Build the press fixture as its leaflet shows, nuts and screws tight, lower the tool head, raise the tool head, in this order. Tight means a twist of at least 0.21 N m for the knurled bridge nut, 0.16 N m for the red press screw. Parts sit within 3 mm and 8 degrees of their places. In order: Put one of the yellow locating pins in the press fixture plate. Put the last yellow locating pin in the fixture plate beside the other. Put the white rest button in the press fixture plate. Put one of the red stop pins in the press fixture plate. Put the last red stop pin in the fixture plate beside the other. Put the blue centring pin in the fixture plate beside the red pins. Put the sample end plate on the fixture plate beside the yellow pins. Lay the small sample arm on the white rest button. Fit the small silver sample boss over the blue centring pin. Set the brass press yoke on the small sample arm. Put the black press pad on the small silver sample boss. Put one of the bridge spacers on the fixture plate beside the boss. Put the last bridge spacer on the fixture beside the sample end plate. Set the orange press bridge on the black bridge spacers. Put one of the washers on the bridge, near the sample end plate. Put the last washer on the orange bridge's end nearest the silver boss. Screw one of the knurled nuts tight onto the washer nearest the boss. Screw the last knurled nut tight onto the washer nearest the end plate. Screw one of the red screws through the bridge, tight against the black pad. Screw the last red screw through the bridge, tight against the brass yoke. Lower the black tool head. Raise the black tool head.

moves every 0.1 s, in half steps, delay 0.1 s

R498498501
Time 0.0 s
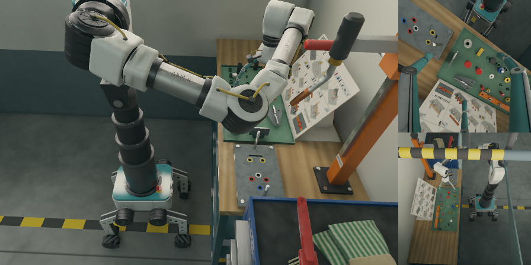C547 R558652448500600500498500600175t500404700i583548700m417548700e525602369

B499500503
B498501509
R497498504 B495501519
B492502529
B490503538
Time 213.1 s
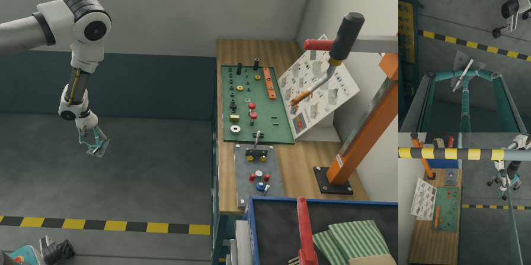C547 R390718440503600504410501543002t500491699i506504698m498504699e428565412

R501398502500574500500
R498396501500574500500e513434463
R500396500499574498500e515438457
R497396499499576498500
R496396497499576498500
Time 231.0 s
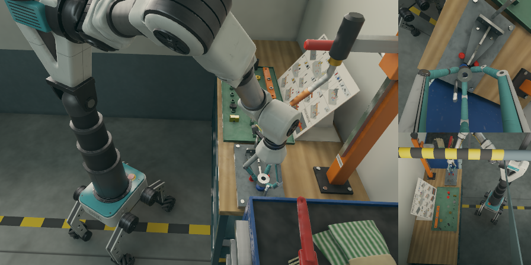C547 R554680372506599509600494496033t500478699i519512699m479512699e494536345

hold
R496498502
hold
Rm521488493
hold
hold
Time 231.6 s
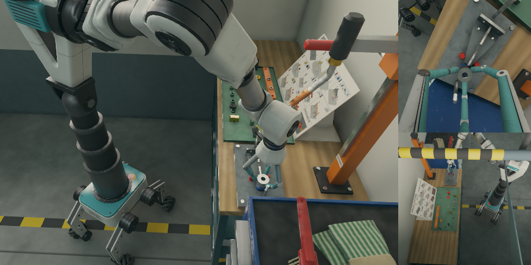C547 R554681372506599509600495496033t500478699i519512699m479512699e494536345

hold
R497498504497500499500
R498498505
R498500505497500499500
R498502505497500499500
R497506504
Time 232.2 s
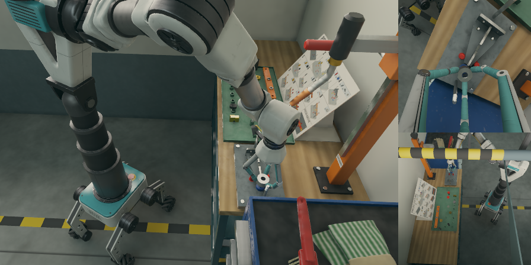C547 R554681372506600508600494496033t500478699i519512699m479512699e495536346

R499510503
R498514501
R498518501
R496520502
R496520502
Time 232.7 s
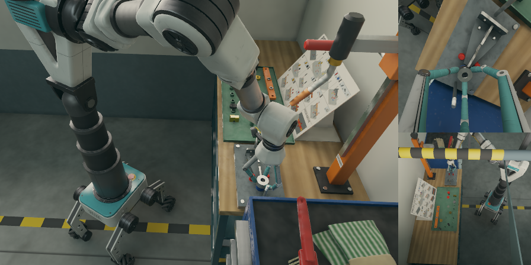C547 R554684372506600507600494497033t500478699i519512699m479512699e497537347

hold
hold
hold
hold
hold
hold
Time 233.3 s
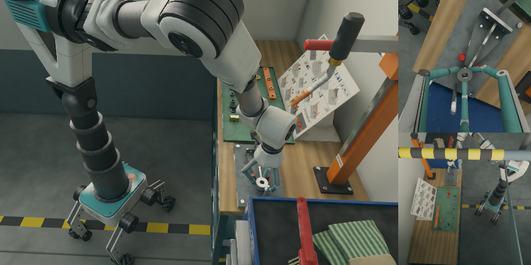C547 R554687372506600507600494497036t500477699i520512700m478513699e498538348

R496498502
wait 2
Rt500507498i490494497m510494497
R497498504t500499500i500500501m500499500
R497496504i501500500m499500500
R497492504t500499500i501501500m499501500
R496478502t500498500i502501499m499501500
R493462503499498498500t500497500i502501500m498501500
R469450515498486496500t500495500i505502500m496502500e470474488
R442450527496472495500t500496500i504502500m497502500
R415464549495456494500t500497500m499501500
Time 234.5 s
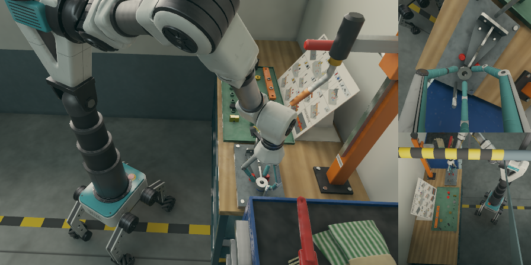C547 R552681373507600507600493501045t500472699i524514699m474515700e493533347

R402480569492444493500e477474498
R417494599491436491500
R443500622491432491500
R472504637491432491500
R491504644489434492500
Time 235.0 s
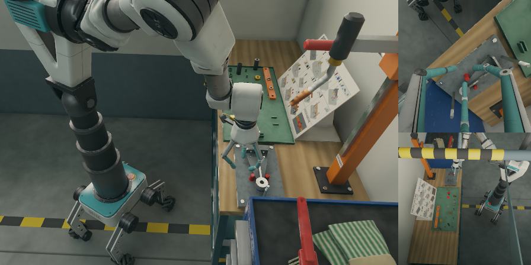C547 R537678391511599504590489541048t500470699i526515699m473516700e493532347

R499504647489436492500
R501504646489436492500e580568542
R501506646489436492500e580578546
R502506645488436493500e579588551
R502506645488438493500e577598561
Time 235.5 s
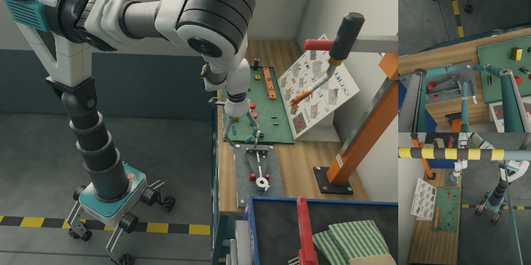C547 R538679420515599502561489578048t500470699i526515699m473516700e509546356

R502506645486438493500e574610562
R502508643486438493500
R503510641486438493500
R503514627488444494500
R501520606490454494500
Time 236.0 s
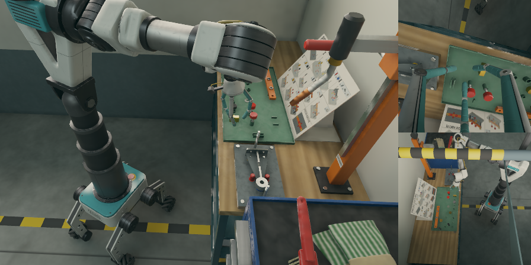C547 R539681449519598499521497598048t500470699i526515699m473516700e523571370

R500526571494470496500
R498528538496484497500
R498522514
hold
hold
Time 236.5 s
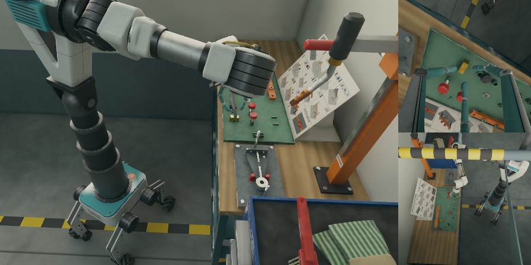C547 R540687461521598499504501600048t500470699i526515699m473516700e526582377

hold
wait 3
R496496497
hold
hold
hold
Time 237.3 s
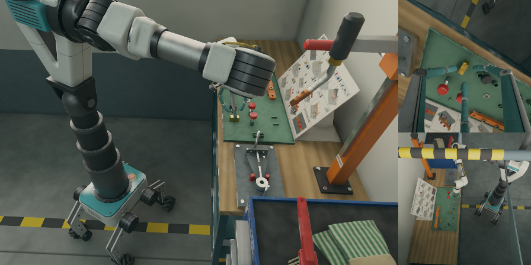C547 R540687461521598499504500600048t500470699i526515699m473516700e526581377

R497496499
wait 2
R496508497t500504500i496498500m504497500
R497520493i494497499m506496499
R497528493t500501500i499499500m501499500
R497526495t500502499i497498499m504498499
R497518499t500508498i490494497m510494497
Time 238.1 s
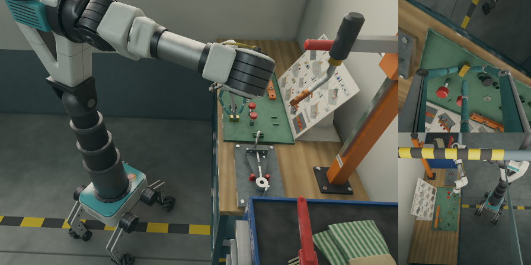C547 R540690460521598499504500600040t500473699i522513699m477513699e526582377

Rt500502500i497499500m503498500
Rt500506499i492496498m508496498
Rt500495502i507504502m493504502
hold
hold
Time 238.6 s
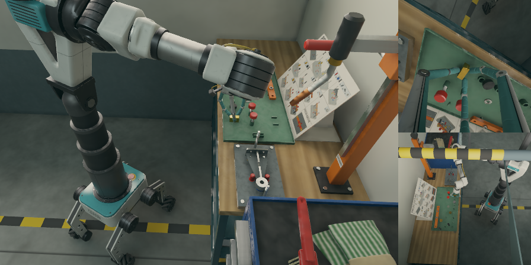C547 R540692460521598499504500600031t500477699i518511698m482511698e526583377

Rt500506500i495497501m504497501
Ri495497500m506497500
Rt500505498i494496498m507496498
Rt500501500i499499500m502499500
Rt500504501i497498501m503498501
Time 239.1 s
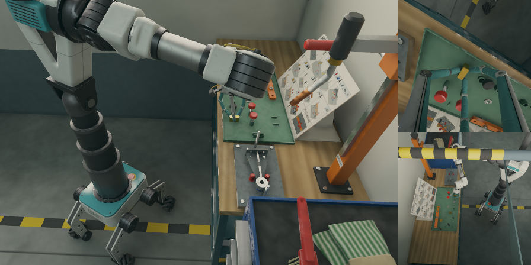C547 R540692460521598499504500600024t500481698i516509698m484509698e526583377

Rt500502501i498499501
Rt500504500i496498500m503498500
Rt500505498i494496498m507496497
Rt500512496i487492495m514491494
Rt500517493i481488491m519488491
Ri485489493m514488494
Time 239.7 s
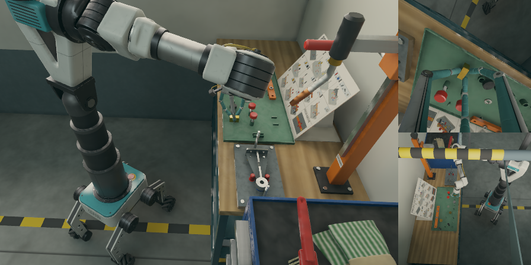C547 R540692460521598499504500600013t500483699i509508698m492508698e526583377

Rt500519493i490488495m509487495
Rt500517495i492487496m507487496
Ri493487496m507486496
hold
Ri494486496m506486496
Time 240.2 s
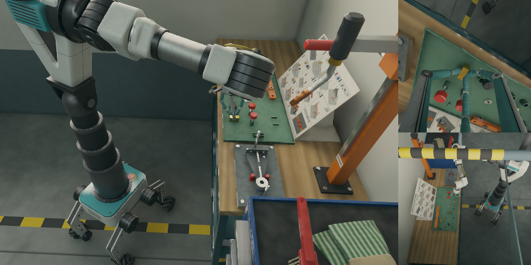C547 R540692460521598499504500600010t500483699i505506697m495507697e526583377

R497494499t500517495i496488497m504487497
R497480499i497488497m502488497
R497462495t500516495i499489498m500489498
R496444473t500515495i501490498m498490498
R494434445t500514496i502491499m498491499
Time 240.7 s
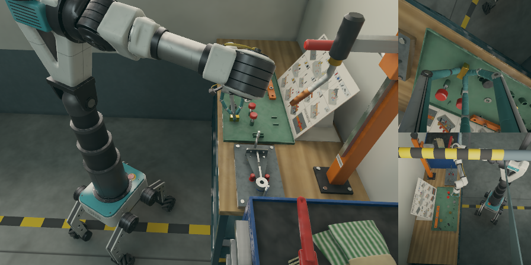C547 R540689460521598499504500600010t500482699i506506697m494506697e526580375

R493442410
R491458383499500498500
R489472366t500515495e445372431
R489478359
R489480357498500501500
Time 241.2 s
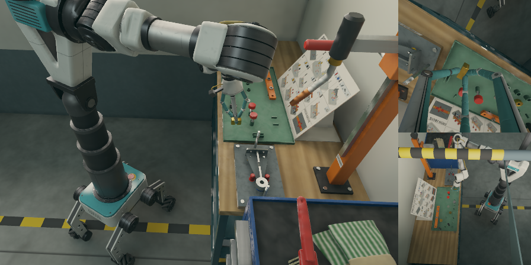C547 R539680439522598499503500600011t500482700i507506697m494506698e517556362

R489482357
R494484357497502499500
R499488359
R526490368e444434476
R552492382497500499500
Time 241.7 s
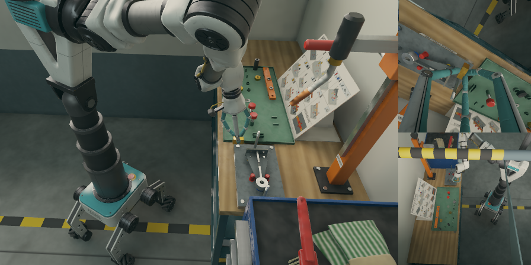C547 R538678410522597498504501600011t500482699i507506697m494506698e503535354

R576494409
R582496435
R571498459497500499500
R551500478
R528504489
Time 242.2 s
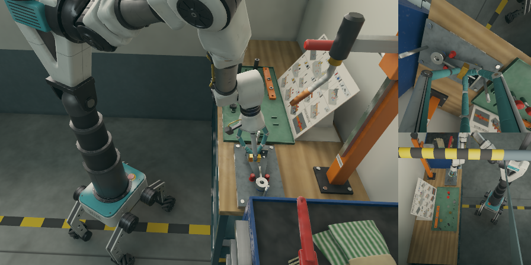C547 R553677394522597497504502600011t500482699i507506697m494506698e502530356

R511504495
hold
R497500499
hold
R498498501
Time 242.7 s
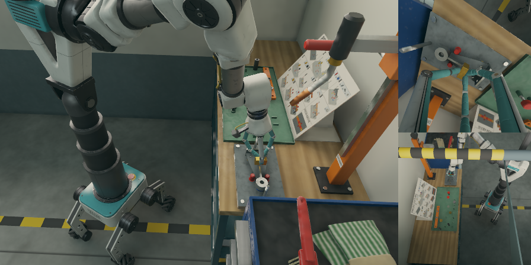C547 R555679392522597496504503600011t500482699i507506697m494506698e503531357

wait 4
R496498502
hold
hold
hold
R496500502498502501500
R495504504
R495506504496502502500
R495508503498502501500
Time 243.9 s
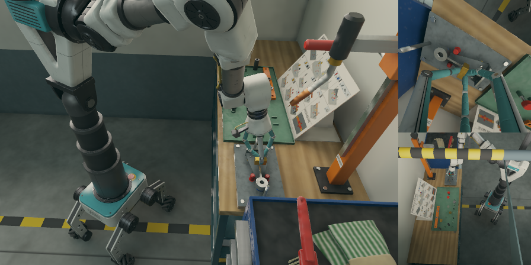C547 R555679393522597495505504600011t500482699i507506697m494506698e504532357

R496510500
R496514500
R497516499
R498518501
R496514502
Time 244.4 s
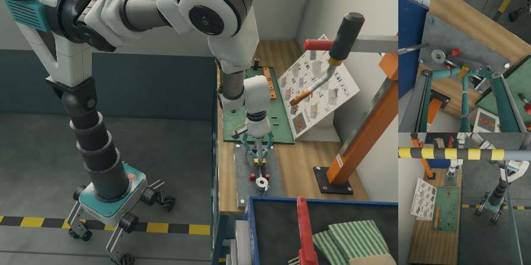C547 R555682393522597495506504600011t500482699i507506697m494506698e506535357

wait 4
Rt500508498i501495500m499495500
R496498502t500500501i500500501m500500501
R496496502t500499500i501500500m499500500
R496492502t500499500i502501500m498501500
R494480501501500493500t500499499i503501499m497501499
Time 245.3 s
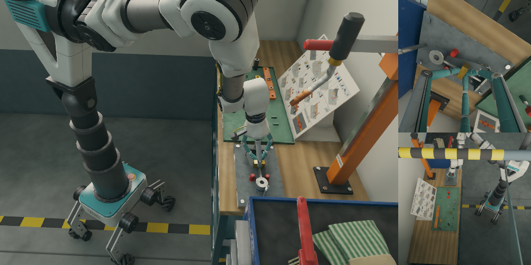C547 R555684393522597495506504600013t500480700i507506698m493507698e506536357

R485470505500500487500t500498500i503501500m497501500
R458472518498500487500t500492500i511505501m489505501
R430482533496500495500t500491500i513506502m487506502
R412492557495502504500t500495499i512505501m488505501e508516498
R412496580495502509500t500500499i506503501e525528510
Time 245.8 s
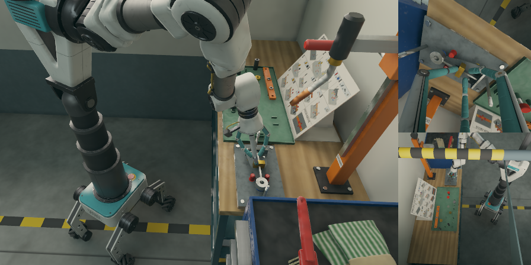C547 R548680396527596493506505600037t500471700i519512699m481512699e503535354

R433498605494500510500t500502500i503501500e544548523
R460498621494500510500e558568534
R484500634494500512500i501500500e567588543
R497500639494500512500e569604547
R503502641495500513500e567620552
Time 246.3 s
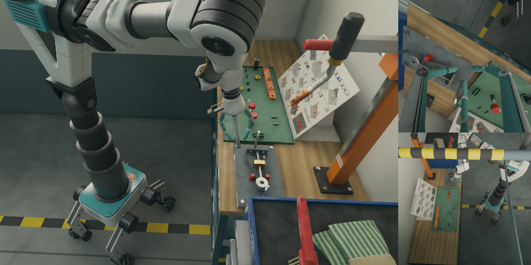C547 R538680419520597490506509599041t500473700i524513699m477513699e514549360

R504504640495500513500
R507504641495500513500
R506504639493500514500
R507504641495500513500
R504504640495500513500
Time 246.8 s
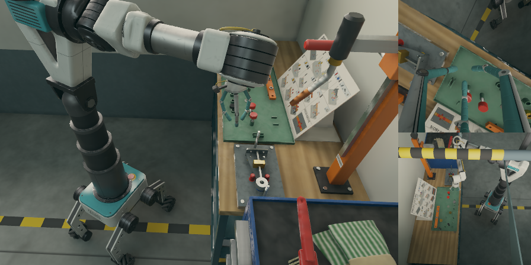C547 R539681447510598486505514599041t500473700i524513699m477513699e526577375

R506504639495500513500
R504506635495500513500
R505512622496500511500e509588617
R503518600495500509500
R501524564
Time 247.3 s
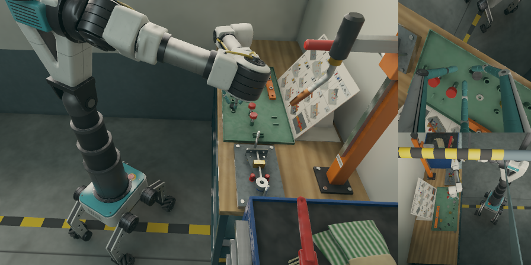C547 R540683475500598482503518598041t500473700i524513699m477513699e529600399

R500528533
R499522512
hold
R497502499
hold
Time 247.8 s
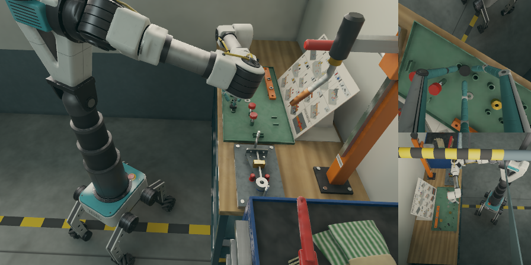C547 R541688481499598481503519598041t500473700i524513699m477513699e529603404

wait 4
R499496498
hold
hold
R496510497
R495524494499500498500
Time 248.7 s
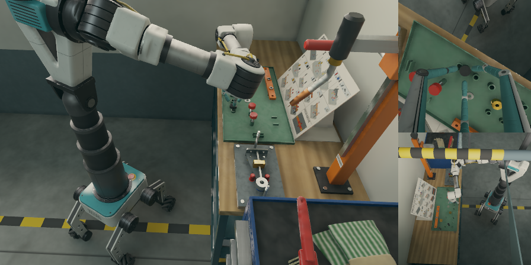C547 R541688481499598481503519598041t500473700i524513699m477513699e529603404

R497532493
R497530493
R497520495
R496510497
hold
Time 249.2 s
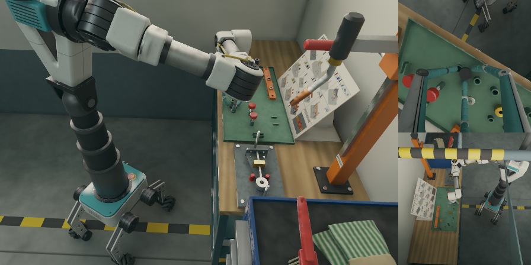C547 R541694479499598481503519598041t500473700i524513699m477513699e528605403

hold
hold
Rt500503500i498499500m502499500
Rt500505500i496498500m504498500
Rt500505500
Rt500505500i496498500m503498500
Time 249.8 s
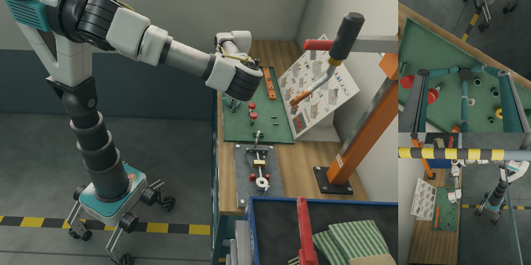C547 R541694479500598481503519598034t500477700i521512699m480512699e528605404

Rt500505500i496498500m503498500
Rt500505500i500500501m499500500
Rt500502499i497498499m503498499
Rt500507497i490494496m510494497
Rt500511496i483490494m517490495
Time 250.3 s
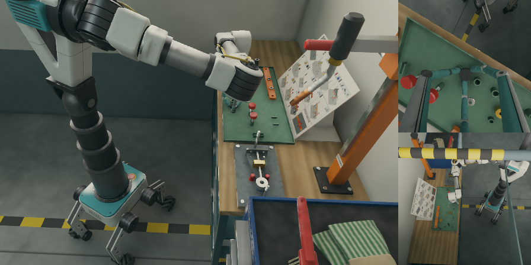C547 R541694479500598481503519598030t500481699i519511699m480511699e528605404

Rt500513496i482490494m519490494
hold
hold
R497480499i482491494
R497462495
R496444478500496500500
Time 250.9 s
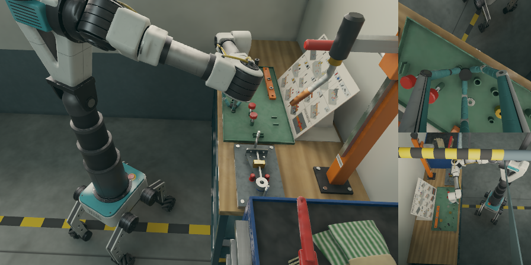C547 R541693479500598481503519598028t500482699i519510699m481511699e528604403

R495436452503490501500
R493448415505484502500
R491464387506480504500
R488478368506476504500
R488484364506474504500
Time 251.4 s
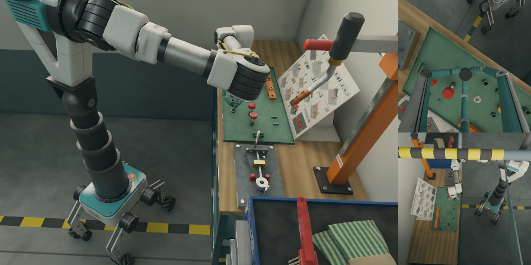C547 R540684465501599484494516599028t500482699i519511699m481511699e528589385

R489486361506474504500
R489484361508476503500
R489484361508476503500t500511497i482492494m518492494
R489484361508474503500e443360427
R489486361506474504500
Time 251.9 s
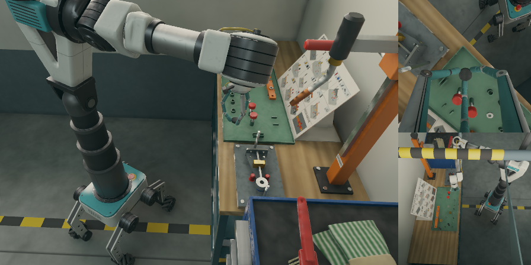C547 R538682437501599489476511596028t500482699i519511699m481511699e520560366

R489488361508474503500
R491490360508476503500
R491492360507476501500
R491492360507474501500
R494492361507474501500e441428477
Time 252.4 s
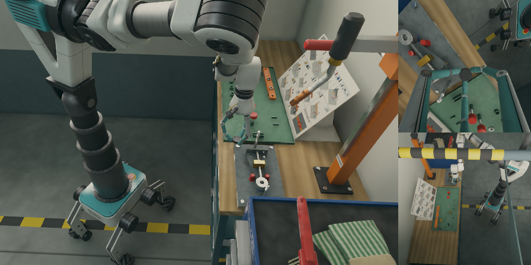C547 R537680409501600495459505591028t500482699i519511699m481511699e506537357

R498492361507474501500
R508492363506474499500
R534494375506472499500
R562494393506472499500e491498491
R581496419506474499500i481492494m519492494
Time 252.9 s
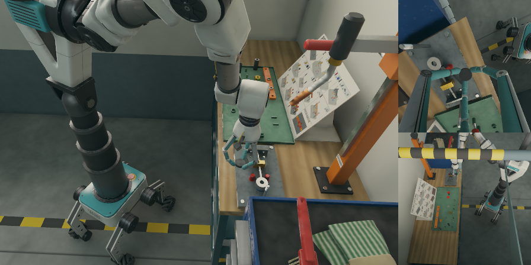C547 R539679382501600501442500581028t500482699i519511699m481511699e498527355

R583498443505478497500
R565500465504484498500
R544502481502490499500
R523502492500494500500
R509502496
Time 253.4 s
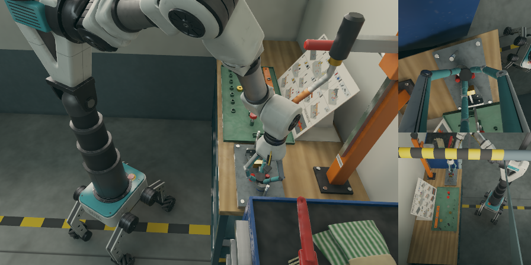C547 R554680372502600505432498573028t500483699i519511699m481512699e498533351

R500502500
R498502501
R498500501499500498500
hold
hold
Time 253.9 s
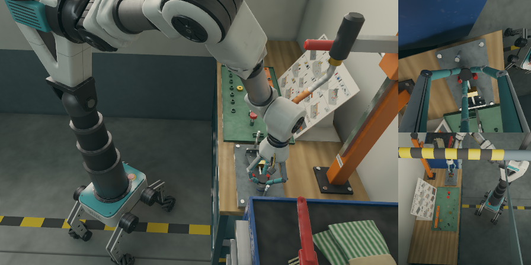C547 R555681371502600504432498573028t500483699i519511699m481512699e499533351

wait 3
R497498504
Rt500510497i480493493m519492493
hold
R497498504
hold
